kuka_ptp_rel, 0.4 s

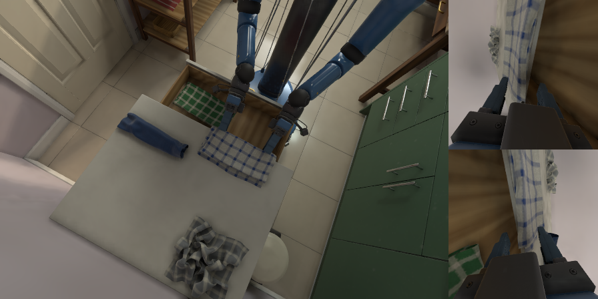R joints -23 -14 106 -34 -30 -53, 534 -90 781, 92 9 -38, 37 4 93, 55. L joints -22 -14 106 -34 -30 -53, 533 101 781, 92 -7 -38, -38 3 -93, 58. Torso joints 587. Base. Camera 845 3 1521, -30 -6 -95, -45 89 8

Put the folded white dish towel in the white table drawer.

R: PTP_REL {A1 0.86, A2 1.55, A3 -1.44, A4 1.40, A5 0.38, A6 -1.57}
R: GRIP(58.5)
L: PTP_REL {A1 0.73, A2 1.36, A3 -1.26, A4 1.20, A5 0.31, A6 -1.34}
